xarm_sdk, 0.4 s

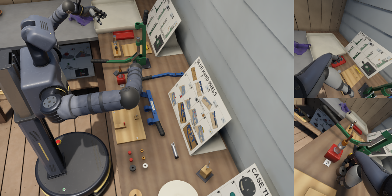R 484 54 27, 0 -1 -100, 12 99 -1, 25, tips 15 20 124, 15 74 125, 6 44 70, -10 41 61, -22 40 55. L 412 412 259, 68 -41 -61, -42 -90 13, 96, tips 15 12 123, 21 -106 124, 4 -106 125, -13 -107 122, -28 -104 102. Base. Camera 217 -1043 1172, 21 62 -75, 95 -31 1
right.set_servo_cartesian([483.6, 54.3, 26.6, -179.6, 0.0, 173.2])
right.set_gripper_position(218)
right.move_thumb(14.8, 19.5, 123.9)
right.move_index(15.1, 73.9, 125.2)
right.move_middle(6.2, 44.5, 69.7)
right.move_ring(-10.3, 41.3, 61.4)
right.move_little(-21.9, 39.9, 55.3)
left.set_servo_cartesian([412.3, 411.8, 259.0, 167.7, -51.3, -15.2])
left.set_gripper_position(850)
left.move_thumb(15.0, 12.0, 123.1)
left.move_index(21.1, -105.6, 124.2)
left.move_middle(3.9, -106.2, 125.3)
left.move_ring(-12.6, -106.9, 121.5)
left.move_little(-28.2, -104.4, 102.2)
base.move(0.0, 0.0, 0.0)

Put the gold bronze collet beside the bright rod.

right.set_servo_cartesian([476.4, 60.6, 78.9, -180.4, 5.4, 176.0])
right.set_gripper_position(160)
right.move_thumb(15.0, 24.2, 123.9)
right.move_index(15.1, 70.1, 125.2)
right.move_middle(6.2, 43.9, 73.6)
right.move_ring(-10.3, 40.2, 66.3)
right.move_little(-21.0, 38.9, 59.4)
left.set_servo_cartesian([412.3, 411.9, 258.9, 167.7, -51.3, -15.1])
